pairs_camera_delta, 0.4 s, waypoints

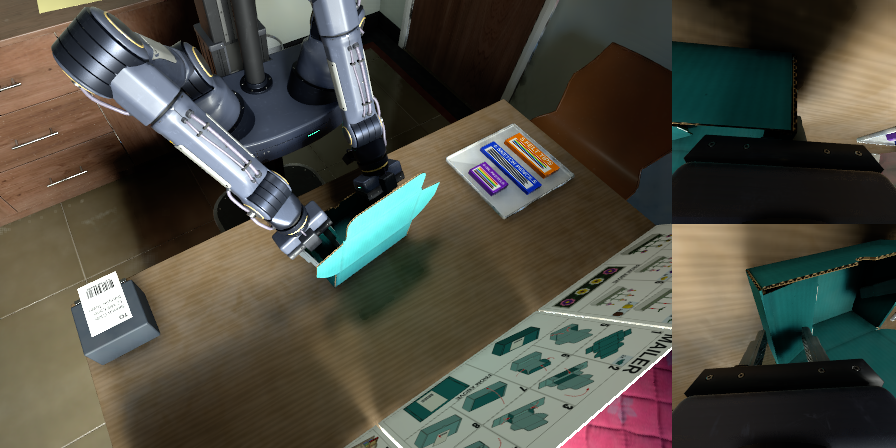R -25 60 889, 44 50 75, 74 -67 2, 50. L 131 -25 990, 33 82 47, 78 -52 35, 9. Base. Camera 847, 2 -53 -85

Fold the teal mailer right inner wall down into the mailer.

R: position x=-1 y=+10 z=+12 rotation rx=-15.5 ry=-3.7 rz=+4.7 grip=-13 | L: position x=-1 y=+2 z=+1 rotation rx=-0.7 ry=+0.7 rz=+0.2 grip=-5 | base forward=+1 left=+0 turn_left=+0.0
